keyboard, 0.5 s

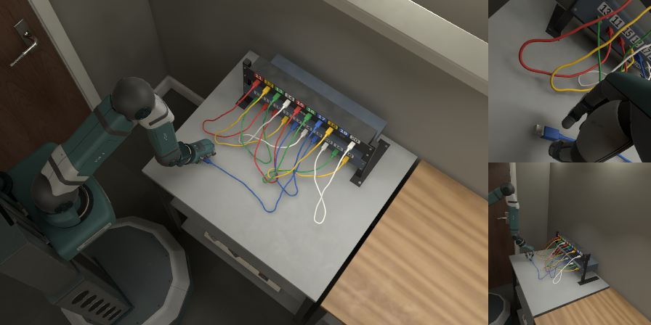R -156 1635 699, 0 100 0, 83 0 55, 11, tips 15 28 124, 15 65 125, 6 43 75. Base. Camera 2480, -1 92 38, 100 1 0

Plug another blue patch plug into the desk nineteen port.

> d10 f18 w5
